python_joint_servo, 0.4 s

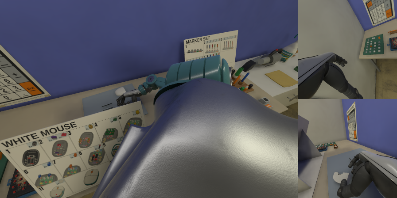R joints -21 42 17 89 114 -57 -32, 336 -368 853, 2 77 -64, 100 5 8, 27, tips 16 18 107, 16 76 108, 6 43 74. L joints 22 75 22 115 78 -98 18, 400 459 1194, 0 0 -100, -100 0 0, 96, tips 15 12 123, 21 -106 124, 4 -106 125. Torso joints 359. Base. Head -69 51. Camera 78 -71 1410, 23 -59 -78, -93 -36 0
right.servo_j([-0.372, 0.732, 0.297, 1.550, 1.983, -0.990, -0.551])
right.gripper.move(0.027)
right.move_thumb(0.016, 0.018, 0.107)
right.move_index(0.016, 0.076, 0.108)
right.move_middle(0.006, 0.043, 0.074)
left.servo_j([0.390, 1.305, 0.391, 2.002, 1.357, -1.707, 0.321])
left.gripper.move(0.096)
left.move_thumb(0.015, 0.012, 0.123)
left.move_index(0.021, -0.106, 0.124)
left.move_middle(0.004, -0.106, 0.125)
torso.move(0.359)
base.move(0.000, 0.000, 0.000)
head.move(-1.203, 0.891)

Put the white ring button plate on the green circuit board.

right.servo_j([-0.343, 0.699, 0.261, 1.511, 1.966, -0.986, -0.590])
right.move_index(0.016, 0.077, 0.108)
right.move_middle(0.006, 0.044, 0.074)
